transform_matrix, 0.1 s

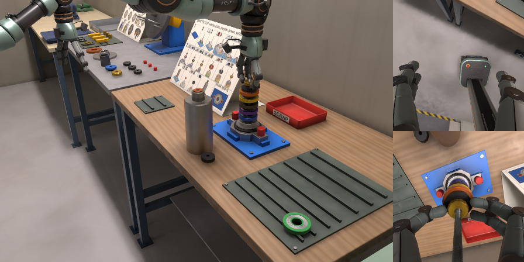R 660 -341 173, -1 0 -100, 60 80 0, 35, tips 0 -26 129, 12 25 131, -12 25 131. L 458 259 180, 0 0 -100, 0 -100 0, 126, tips 0 75 145, 12 -74 147, -12 -74 147. Base. Camera -168 -852 550, 66 58 -48, 64 -76 -3
right matrix: -0.800 0.600 -0.007 0.660 0.600 0.800 0.003 -0.341 0.007 -0.002 -1.000 0.173; gripper: 0.035; thumb: 0.000 -0.026 0.129; index: 0.012 0.025 0.131; middle: -0.012 0.025 0.131
left matrix: 1.000 0.000 -0.002 0.458 0.000 -1.000 0.000 0.259 -0.002 0.000 -1.000 0.180; gripper: 0.126; thumb: 0.000 0.075 0.145; index: 0.012 -0.074 0.147; middle: -0.012 -0.074 0.147
base: 0.000 0.000 0.000

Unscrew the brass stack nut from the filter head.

right matrix: -0.417 0.909 -0.006 0.660 0.909 0.417 0.006 -0.340 0.008 -0.003 -1.000 0.172; thumb: 0.000 -0.026 0.130; index: 0.012 0.026 0.130; middle: -0.012 0.026 0.130
left matrix: 1.000 0.000 -0.001 0.458 0.000 -1.000 -0.001 0.259 -0.001 0.001 -1.000 0.180
